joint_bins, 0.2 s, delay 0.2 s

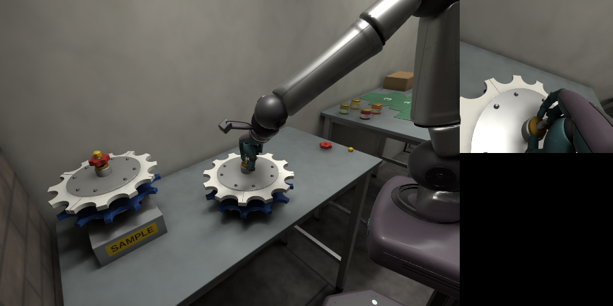R joints -1 16 28 114 -59 46 108, 499 110 979, 7 8 -99, 77 -63 0, 18, tips 17 24 107, 17 69 108, 6 45 62, -10 43 56, -22 42 51. Torso joints 646. Base. Camera 128 619 1374, 57 -67 -48, -79 -61 -8

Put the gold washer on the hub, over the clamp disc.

129 125 129 126 133 130 122 76 128 127 129 128 131 128 128 127 132 128 126 132 128 126 130 128 128 128 128
